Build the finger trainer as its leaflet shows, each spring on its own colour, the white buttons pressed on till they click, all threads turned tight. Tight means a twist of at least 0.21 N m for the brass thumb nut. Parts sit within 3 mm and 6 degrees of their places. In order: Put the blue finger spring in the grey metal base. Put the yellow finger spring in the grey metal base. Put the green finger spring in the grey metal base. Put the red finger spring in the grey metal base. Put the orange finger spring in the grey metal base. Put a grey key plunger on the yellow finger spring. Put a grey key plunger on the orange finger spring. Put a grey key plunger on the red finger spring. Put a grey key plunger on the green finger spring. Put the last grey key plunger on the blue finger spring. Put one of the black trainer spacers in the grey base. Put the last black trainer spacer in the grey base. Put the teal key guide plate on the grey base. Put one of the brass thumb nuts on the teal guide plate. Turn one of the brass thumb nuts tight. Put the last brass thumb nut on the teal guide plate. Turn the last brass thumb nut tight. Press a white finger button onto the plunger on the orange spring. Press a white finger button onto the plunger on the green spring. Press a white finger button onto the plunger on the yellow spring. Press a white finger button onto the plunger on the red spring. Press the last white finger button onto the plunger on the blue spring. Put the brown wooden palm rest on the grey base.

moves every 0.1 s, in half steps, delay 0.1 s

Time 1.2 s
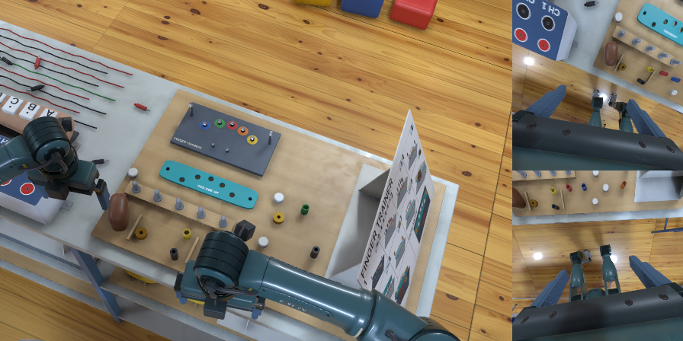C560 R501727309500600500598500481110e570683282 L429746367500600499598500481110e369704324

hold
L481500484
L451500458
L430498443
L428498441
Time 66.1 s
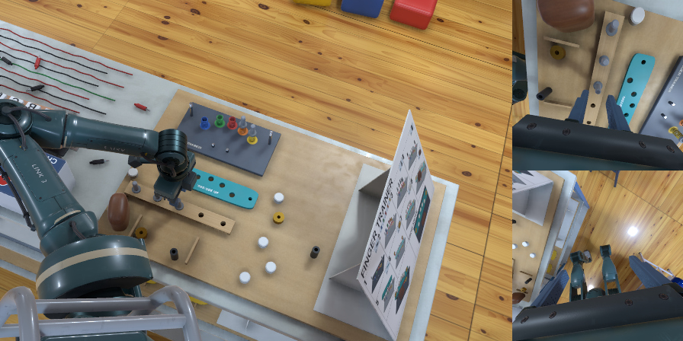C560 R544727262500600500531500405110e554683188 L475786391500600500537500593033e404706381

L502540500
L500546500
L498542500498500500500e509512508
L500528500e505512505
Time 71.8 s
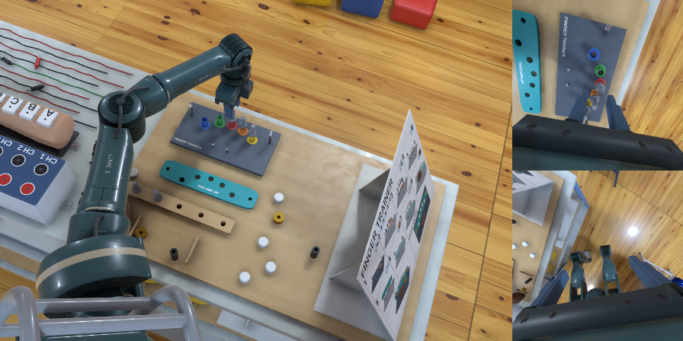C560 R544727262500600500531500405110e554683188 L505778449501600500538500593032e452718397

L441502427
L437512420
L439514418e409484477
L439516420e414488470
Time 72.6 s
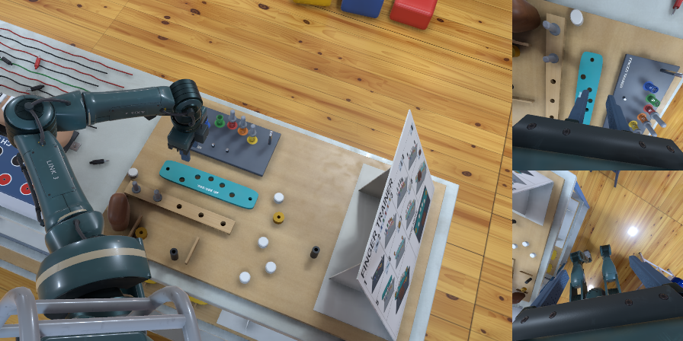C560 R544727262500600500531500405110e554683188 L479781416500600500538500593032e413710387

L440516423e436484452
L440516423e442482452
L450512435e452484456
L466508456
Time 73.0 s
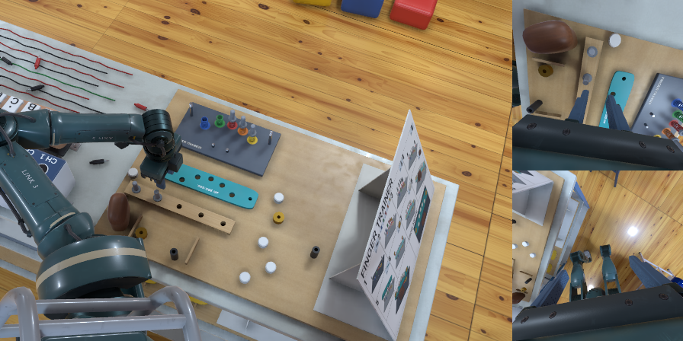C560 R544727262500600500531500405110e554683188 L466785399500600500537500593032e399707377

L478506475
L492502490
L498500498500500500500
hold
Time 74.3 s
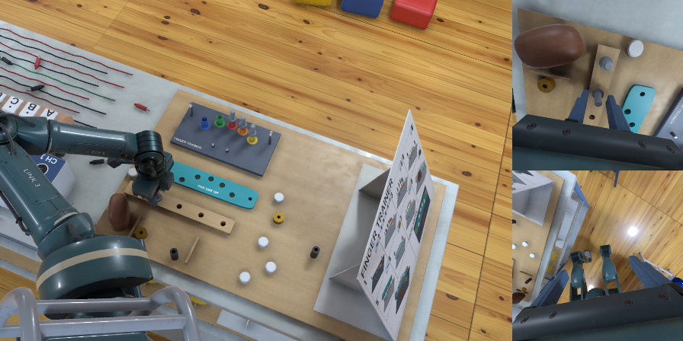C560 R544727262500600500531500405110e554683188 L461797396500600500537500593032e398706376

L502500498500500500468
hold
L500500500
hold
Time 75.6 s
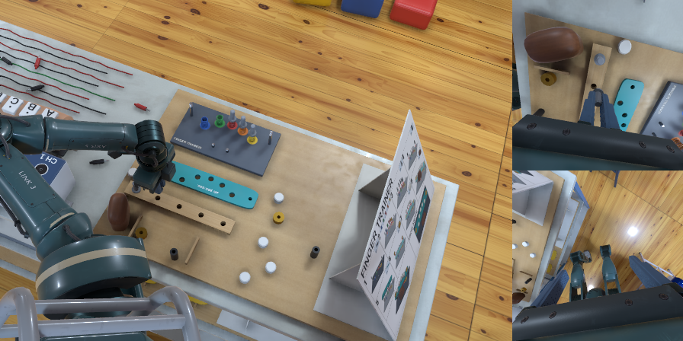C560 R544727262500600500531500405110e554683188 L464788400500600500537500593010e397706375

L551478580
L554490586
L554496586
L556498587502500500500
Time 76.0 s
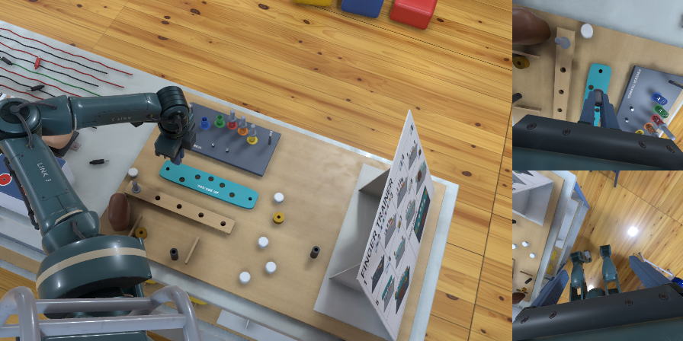C560 R544727262500600500531500405110e554683188 L475783417500600499537501593010e407709384

L556498587
L556498587
L554498586
L554498586
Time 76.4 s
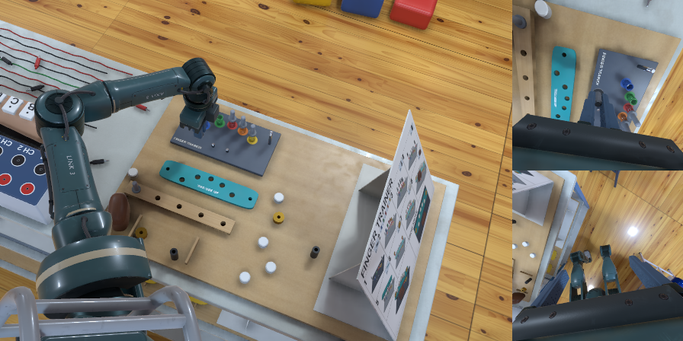C560 R544727262500600500531500405110e554683188 L487782436500600499537501593010e424713393

L551498582
L538500563
L524500542
L512500523
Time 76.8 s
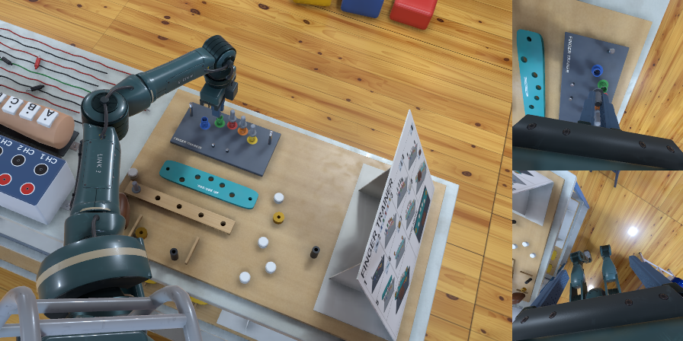C560 R544727262500600500531500405110e554683188 L497782451500600499537501593010e444717397

L503500507
hold
hold
L496512501
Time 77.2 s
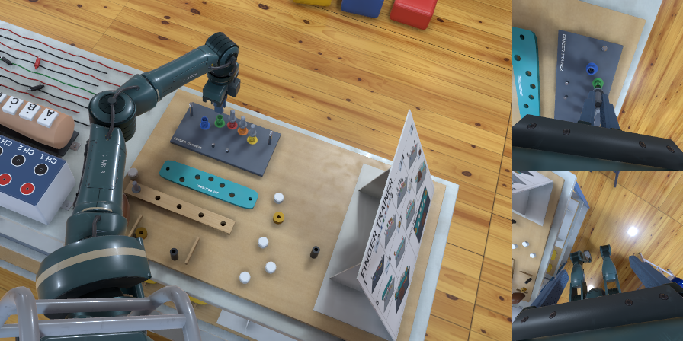C560 R544727262500600500531500405110e554683188 L498782452501600500538500593010e447718397

L493522503
L496522501
L500518500
L500518500
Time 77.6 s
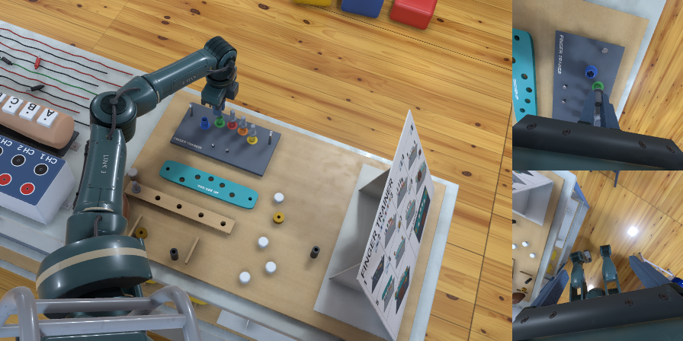C560 R544727262500600500531500405110e554683188 L497786453500600500537500593010e447718397

L500518500
L500520500
L500524500
hold
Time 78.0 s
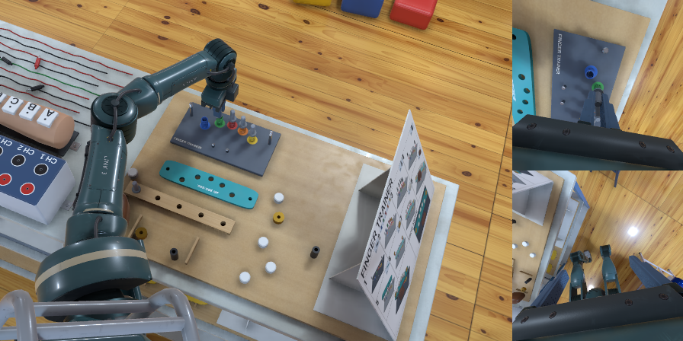C560 R544727261500600501531500405110e554683188 L497786453501600500537499593010e448719397

hold
L500510500
L500496500
L500480500
L500466500
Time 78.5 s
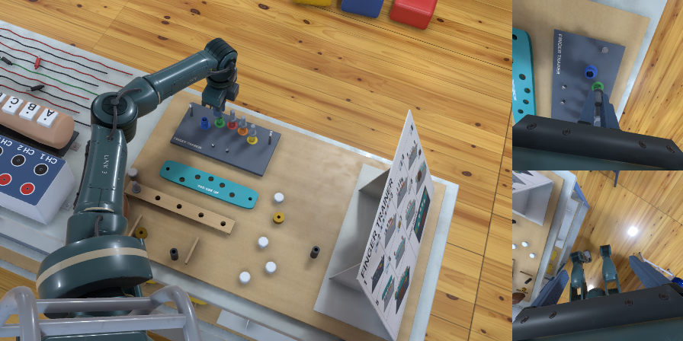C560 R544727262500600500531500405110e554683188 L497786453500600500538500593010e448719397

L500474500
hold
hold
hold
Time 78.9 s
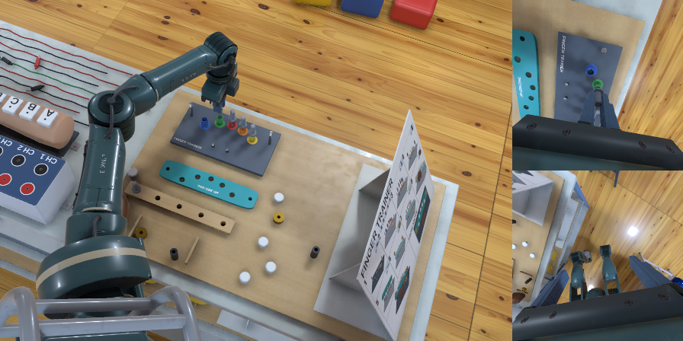C560 R544727262500600500531500405110e554683188 L497782453500600500538500593010e447718397

L498510500504500511500e516496503
L496522501508500522500
L498522502507500516500
L498520500
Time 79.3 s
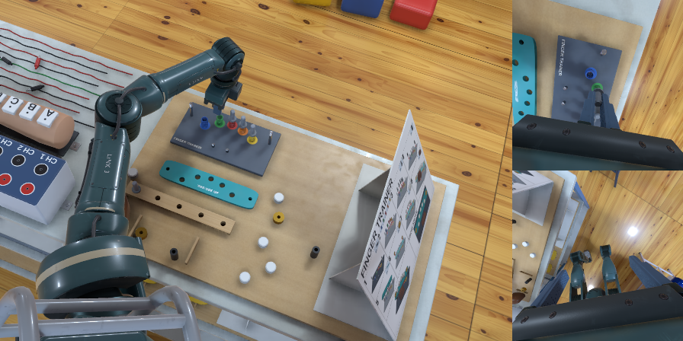C560 R544727262500600500531500405110e554683188 L497785453491600503538501593010e450717397

L498520500
L500520500
L500520500
L500524500
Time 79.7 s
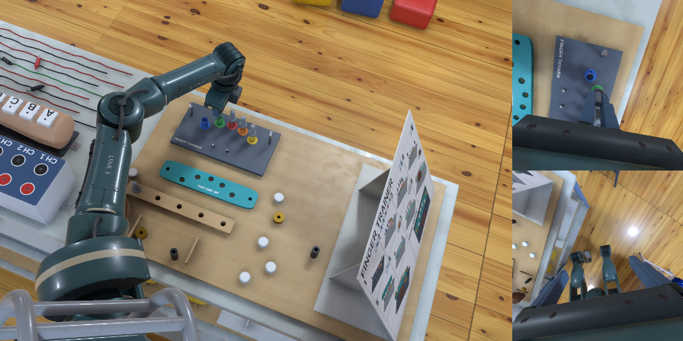C560 R544727261500600501531500405110e554683188 L497786453490599504537499593010e451718397

hold
L500526500
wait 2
L500510500
L500496500
L500480500
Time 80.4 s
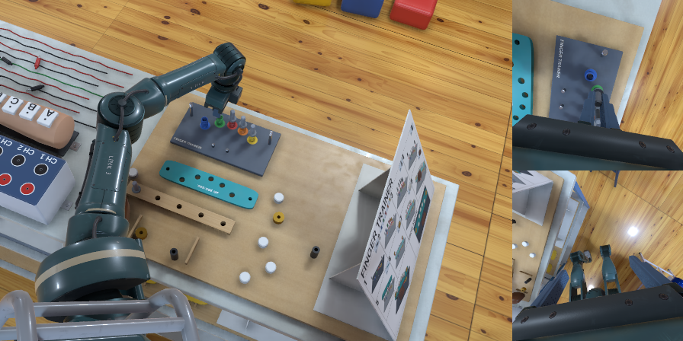C560 R544727261500600500531500405110e554683188 L497786453490599505537500593010e451718397

L500468500500500500500
L500476498
L500492500
hold
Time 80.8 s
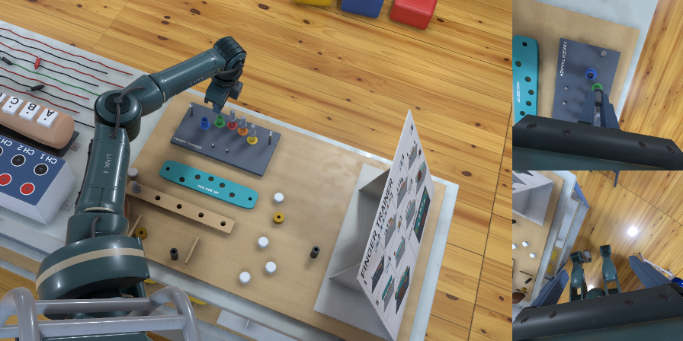C560 R544727262500600500531500405110e554683188 L497782453490599504538500593010e450717397

hold
L506508499496500489500
L511518498492500480500
L506520499493500484500
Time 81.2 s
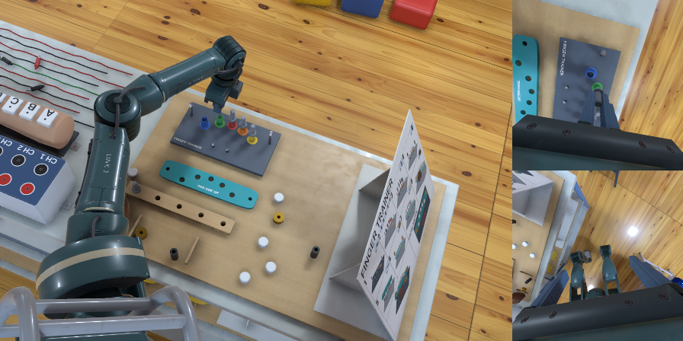C560 R544727262500600500531500405110e554683188 L497782453493600503538500593010e449717397

L502518498
L500518498
L500520500
L500516500
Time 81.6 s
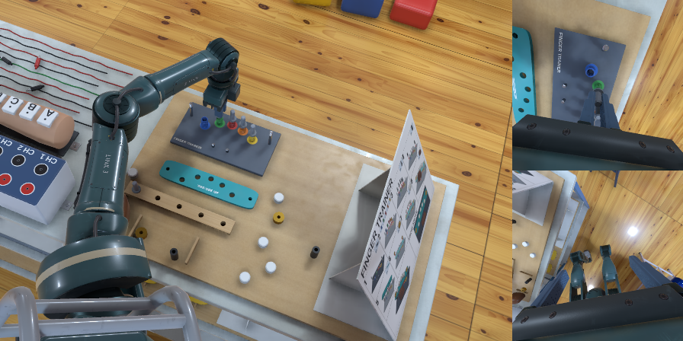C560 R544727262500600500531500405110e554683188 L498787452500600500538500593010e448718397

L500510500
L500504500
L500504500
hold
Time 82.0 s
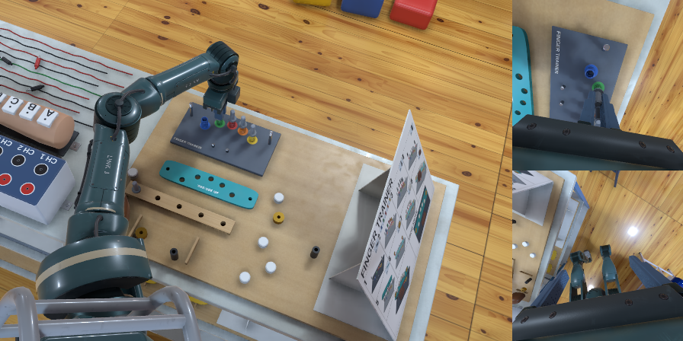C560 R544727262500600500531500405110e554683188 L498789452500600500538500593010e449719397

hold
L500504500500500500515
hold
hold
hold
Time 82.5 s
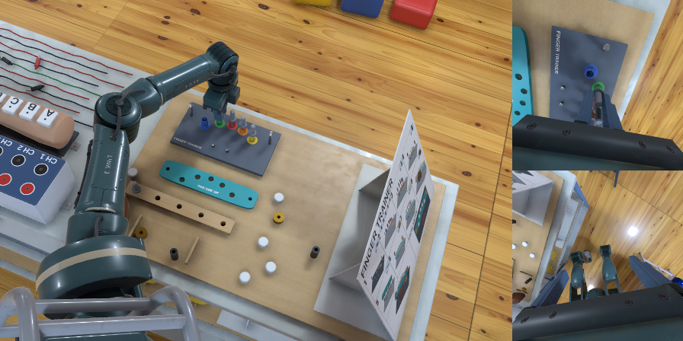C560 R544727262500600500531500405110e554683188 L498789452500600500538500593021e449719397

L500490500
L500474500
L498448500500500500504
L496422497
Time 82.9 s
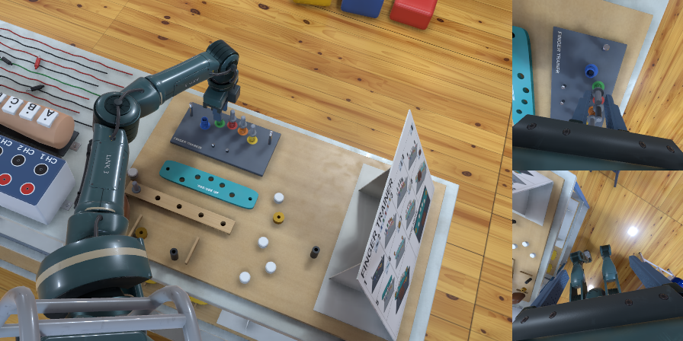C560 R544727262500600500531500405110e554683188 L498787452500600500538500593025e448718397

L482428480
L457460452
L438492434
L431510427
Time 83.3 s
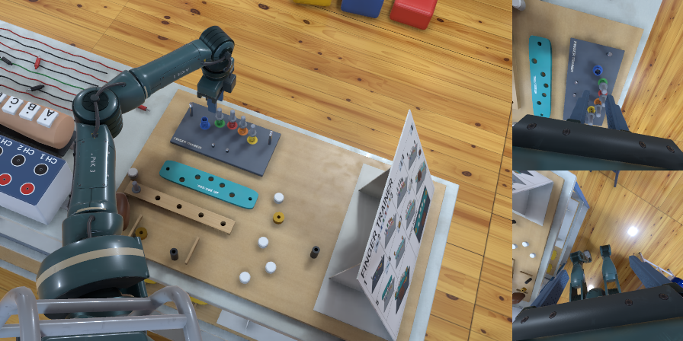C560 R544727262500600500531500405110e554683188 L493773447500600500538500593029e438715396

L430520425e402490468
L430522423e408494463
L430522423e415492456
L430522425e418490451
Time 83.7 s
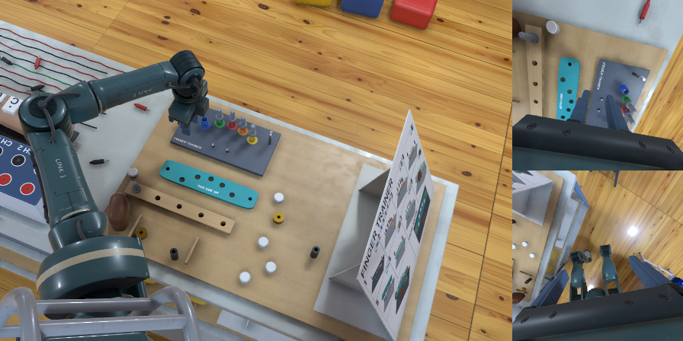C560 R544727262500600500531500405110e554683188 L478776431500600500538500593029e416712389

L430524425
L432522425
L432522425
L431520427e436486434
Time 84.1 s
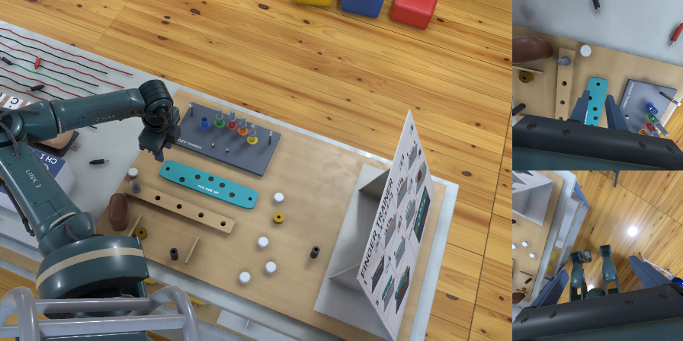C560 R544727262500600500531500405110e554683188 L463781415500600500538500593029e399709378

L441518439e449492441
L460512457
L478508475
hold
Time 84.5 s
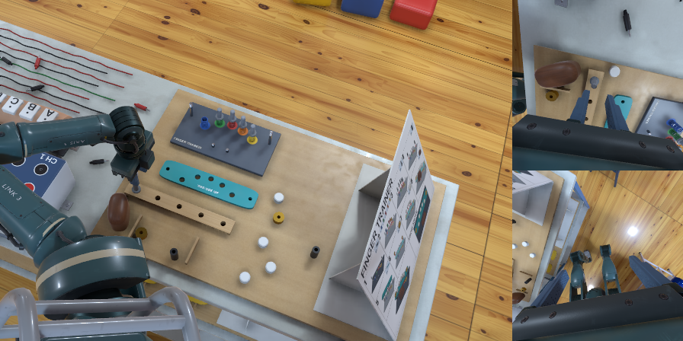C560 R544727262500600500531500405110e554683188 L450785402500600500537500593029e388707365

L498500498500500500500
hold
hold
L495522503
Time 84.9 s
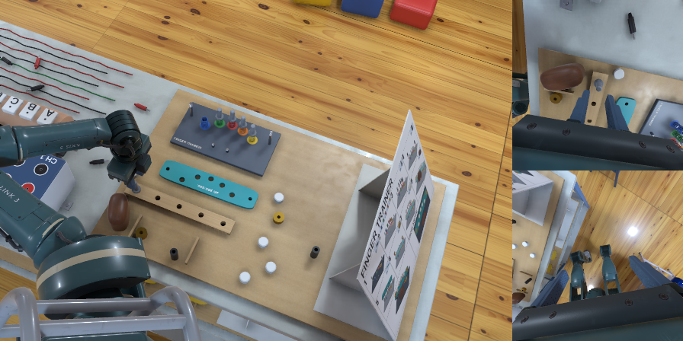C560 R544727262500600500531500405110e554683188 L449786400500600500537500593029e388706364

L491542504
L493548503
L498542502
L500528500e506510509
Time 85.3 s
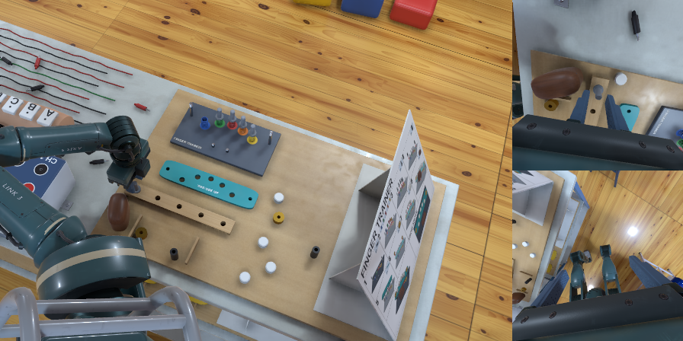C560 R544727262500600500531500405110e554683188 L448793401500600500537500593029e389707366

L500514500e500508502
L500506500
hold
hold
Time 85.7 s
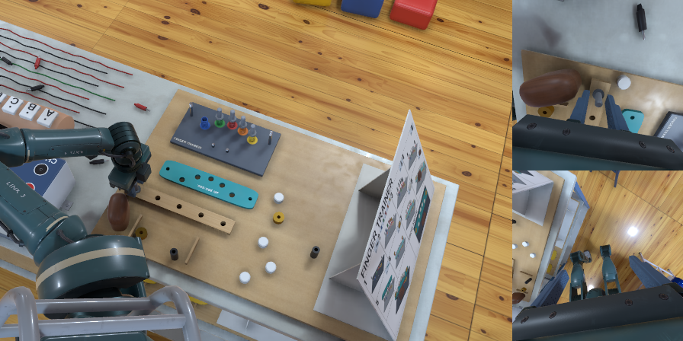C560 R544727262500600500531500405110e554683188 L448797401500600500537500593029e390708367

L500500500500500500471
hold
hold
hold
hold
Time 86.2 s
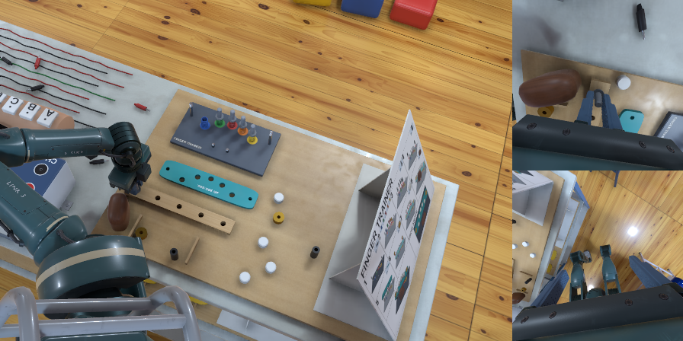C560 R544727262500600500531500405110e554683188 L448797401499600500537500593012e390708367

hold
hold
hold
L502480500
L507460507
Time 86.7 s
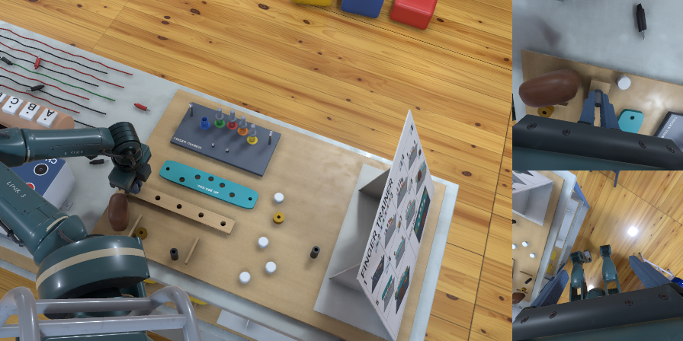C560 R544727262500600500531500405110e554683188 L448797401499600500537500593010e390708367

L526452534
L549454561e536512544
L564466578e551520559
L567476585e565518564
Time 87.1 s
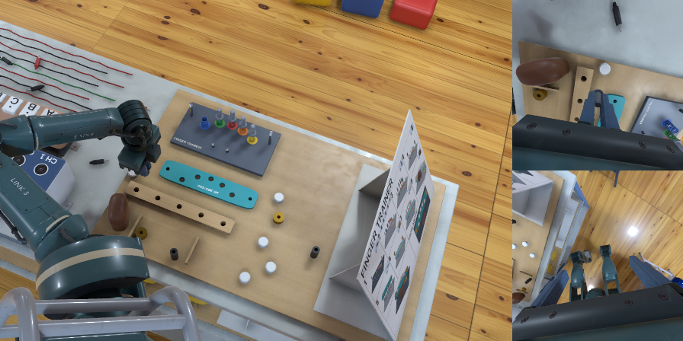C560 R544727262500600500531500405110e554683188 L456786410500600500538500593010e393708371

L568482585e575514564
L568486585e578514559
L568484587
L568484587
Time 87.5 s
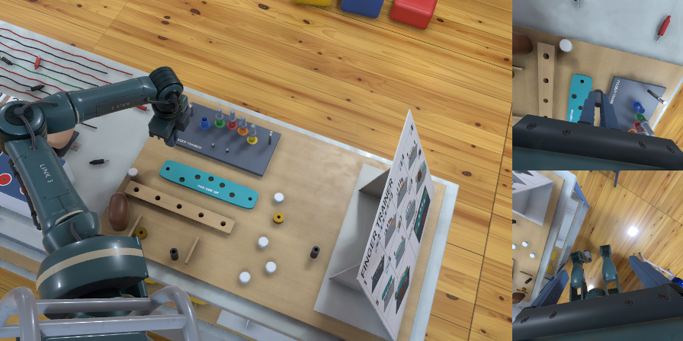C560 R544727262500600500531500405110e554683188 L471782429500600499537501593010e409712385

L568490585
L565494581
L547506561
L527514538
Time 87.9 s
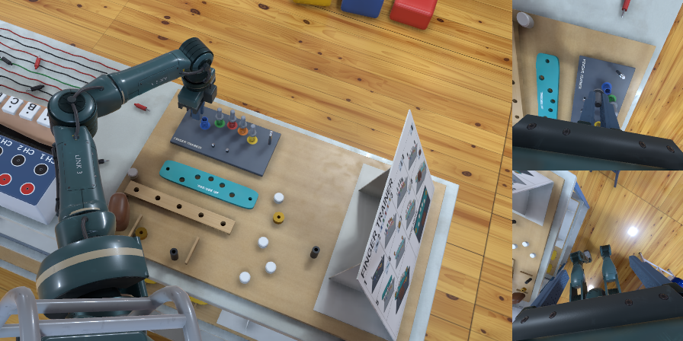C560 R544727262500600500531500405110e554683188 L486780447500600499538501593010e430714395

L510512520
L503504507
hold
hold
L500508500
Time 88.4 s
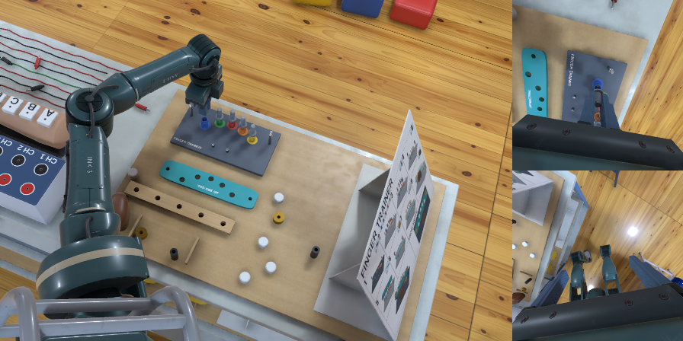C560 R544727262500600500531500405110e554683188 L488782451500600500538500593010e437715396

L502516500
L502518500
L500518500
L500518500
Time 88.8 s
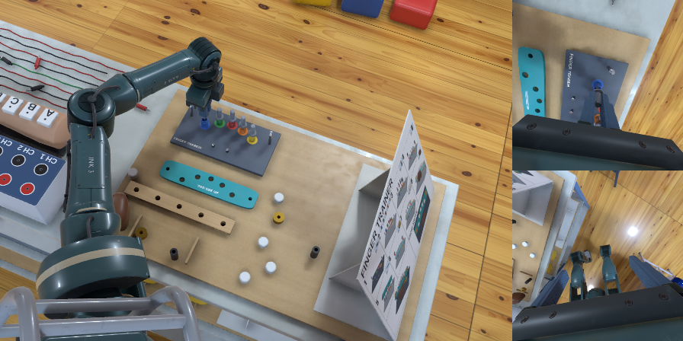C560 R544727262500600500531500405110e554683188 L488784451500600500538500593010e438716396

L500518500
L500516500
L500510500
L500504500
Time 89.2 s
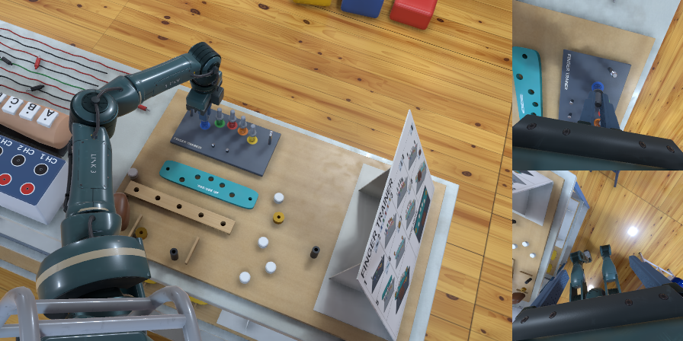C560 R544727262500600500531500405110e554683188 L488788451500600500537500593010e438716396

hold
hold
L500500500500500502515
hold
hold
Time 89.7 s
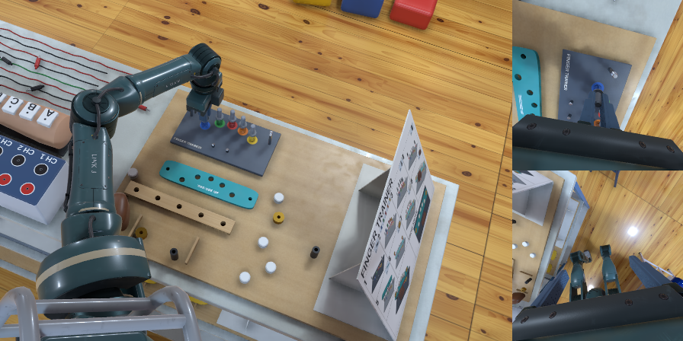C560 R544727262500600500531500405110e554683188 L488789451500600500538500593014e439717396

hold
L500490500
L500472500500504498500
L503446496500510498509
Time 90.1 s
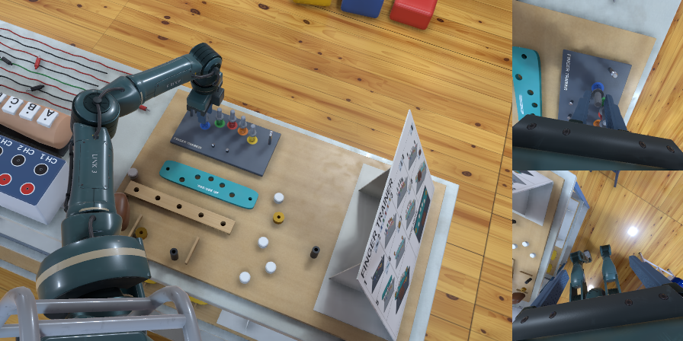C560 R544727262500600500531500405110e554683188 L488788451499600500538500593025e439716396

L506420493500518500500
L522426474500526502500
L544462444500534502500
L561496422500536500500
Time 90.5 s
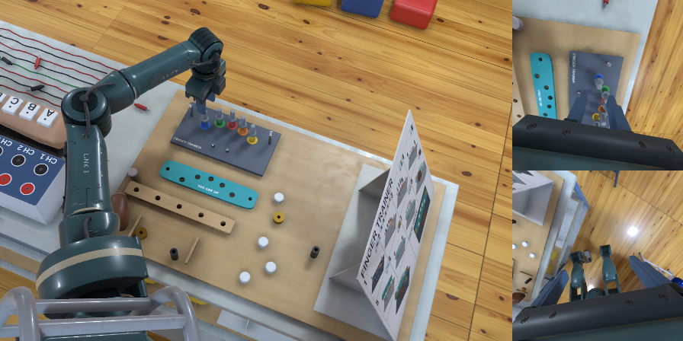C560 R544727262500600500531500405110e554683188 L490774448500600500550500587034e436714396

L566512415498536500500
L566518413498536500500
L568520414498536500500
L566518415498534500500
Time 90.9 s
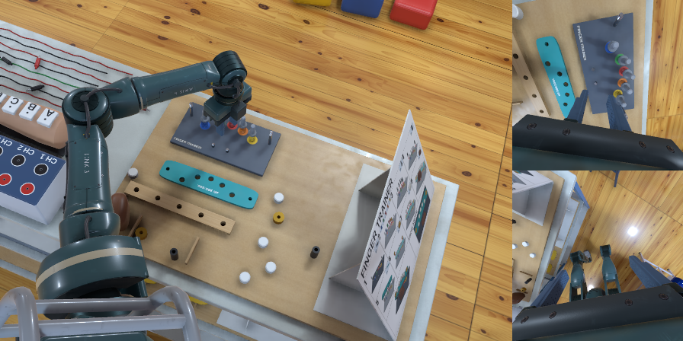C560 R544727262500600500531500405110e554683188 L504775430500600500572500570034e437715396

Re500500500 L566518413498534500500e538498506
L566518413500536500500
L566516415500536500500
L562520415498534500500
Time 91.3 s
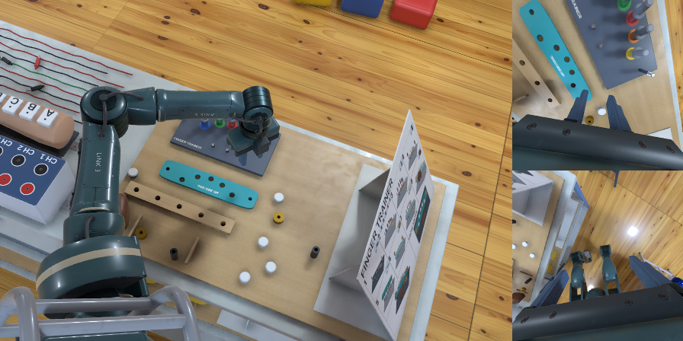C560 R544727262500600500531500405110e554683188 L519778411500600501588500548034e445715397

L564518415498534500500
L566518415498536500500
L566518415498536500500
L566518415500534498500
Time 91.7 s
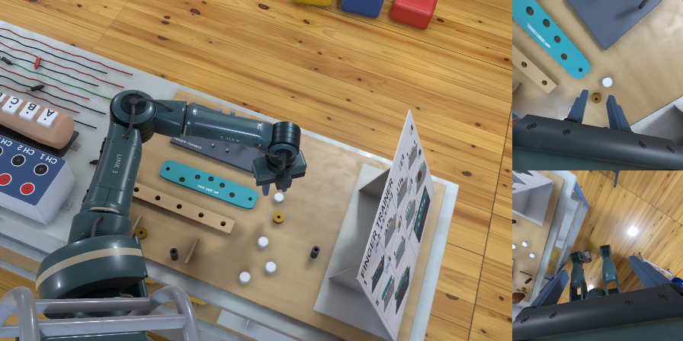C560 R544727262500600500531500405110e554683188 L533783393499600500597501523034e459717397

L564518417500534498500e577504483
L564518415498534500500
L566516417498534500500
L555516430500530500500
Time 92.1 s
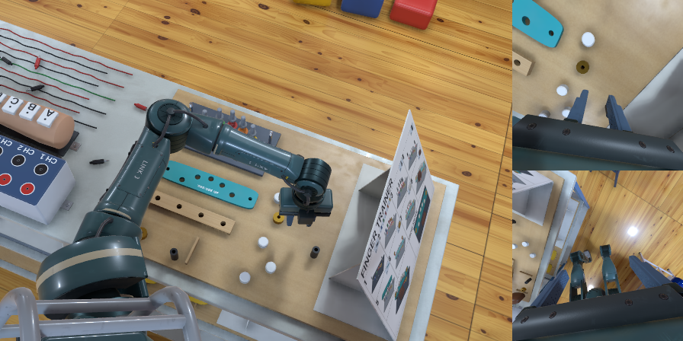C560 R544727262500600500531500405110e554683188 L548786374500600500600500496034e476719393

L539510451500520500500
L522506472500512498500
L509502487
hold
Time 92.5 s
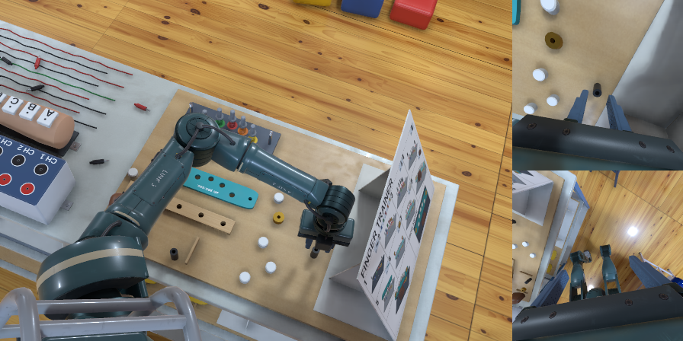C560 R544727262500600500531500405110e554683188 L557789362500600500598500480034e487721388

hold
hold
L495518503
L493534507
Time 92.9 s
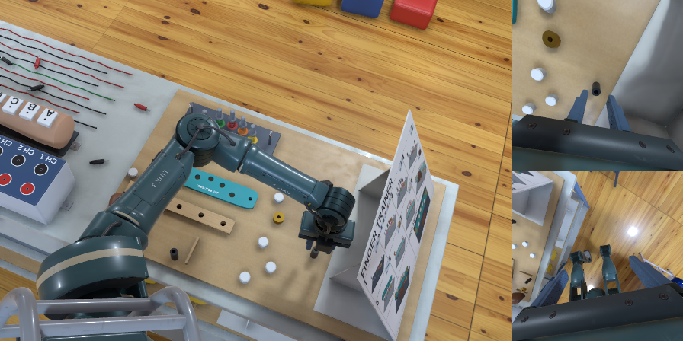C560 R544727262500600500531500405110e554683188 L557789362500600500598500479034e487721388

L495538505
L500532502
L500522500
L500512500
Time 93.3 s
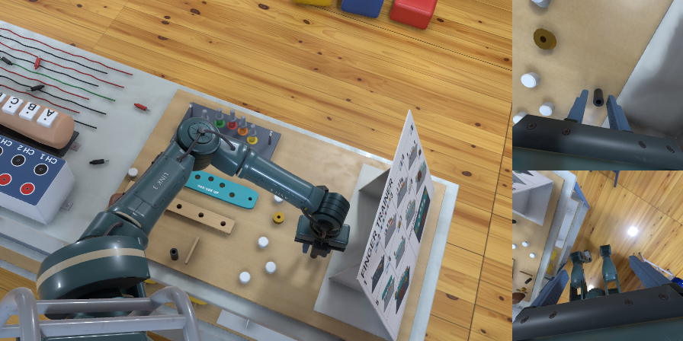C560 R544727262500600500531500405110e554683188 L556797363500600500598500479034e487724388

hold
hold
L500500500500500500466
hold
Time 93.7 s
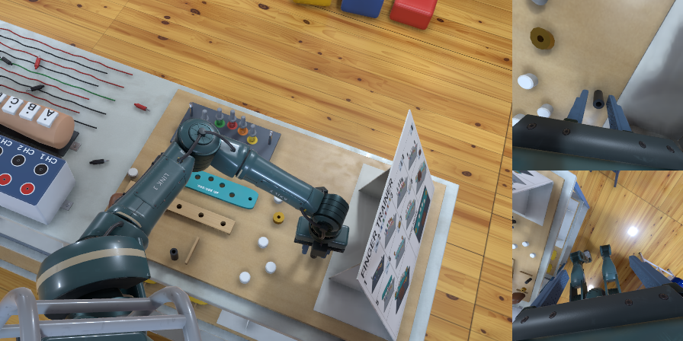C560 R544727262500600500531500405110e554683188 L556798363500600500598500479034e487725388

hold
hold
hold
hold
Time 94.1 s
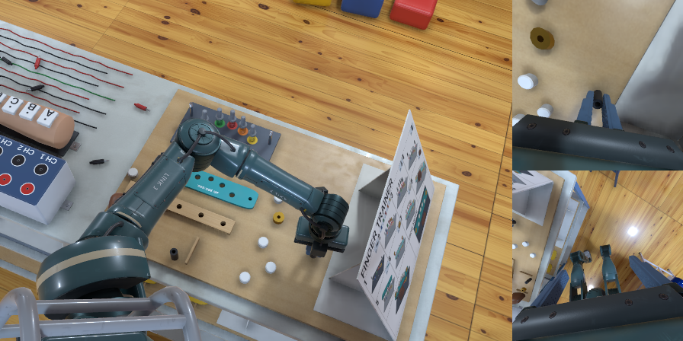C560 R544727262500600500531500405110e554683188 L556798363500600500598500479016e487725388

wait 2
L500484502500498500500
L498466508500492500500
L490450531500484500500
L482444558500474502500
